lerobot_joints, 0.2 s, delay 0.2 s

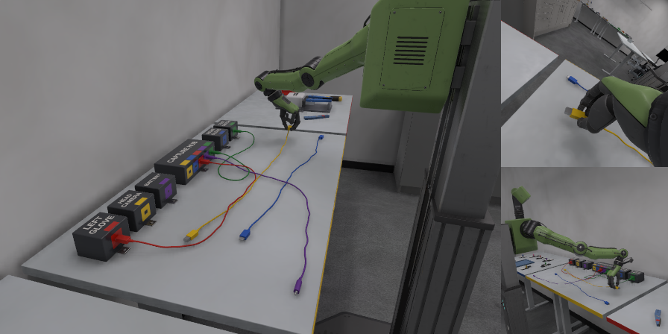R joints 50 34 27 -113 148, 428 -537 57, -1 -6 -100, -100 2 1, 9, tips 14 33 124, 24 59 125, 6 57 124, -10 42 56. Torso joints 782. Base. Camera 94 866 517, 31 -86 -41, -94 -34 -1
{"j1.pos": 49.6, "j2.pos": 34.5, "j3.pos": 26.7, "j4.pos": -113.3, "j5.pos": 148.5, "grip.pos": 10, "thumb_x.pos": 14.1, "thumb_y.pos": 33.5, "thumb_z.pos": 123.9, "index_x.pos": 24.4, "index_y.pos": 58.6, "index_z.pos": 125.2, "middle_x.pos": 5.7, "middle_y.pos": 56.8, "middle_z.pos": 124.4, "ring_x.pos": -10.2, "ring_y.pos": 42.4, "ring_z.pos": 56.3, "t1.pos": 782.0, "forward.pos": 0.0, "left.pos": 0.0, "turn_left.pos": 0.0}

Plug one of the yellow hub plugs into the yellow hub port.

{"j1.pos": 48.0, "j2.pos": 34.8, "j3.pos": 28.8, "j4.pos": -113.8, "j5.pos": 148.0, "grip.pos": 0, "thumb_x.pos": 16.5, "thumb_y.pos": 52.3, "thumb_z.pos": 117.6, "index_x.pos": 22.1, "index_y.pos": 48.4, "index_z.pos": 121.4, "middle_x.pos": 5.3, "middle_y.pos": 48.8, "middle_z.pos": 120.5, "ring_x.pos": -10.2, "ring_y.pos": 42.4, "ring_z.pos": 56.2, "t1.pos": 782.1, "forward.pos": 0.0, "left.pos": 0.0, "turn_left.pos": 0.0}
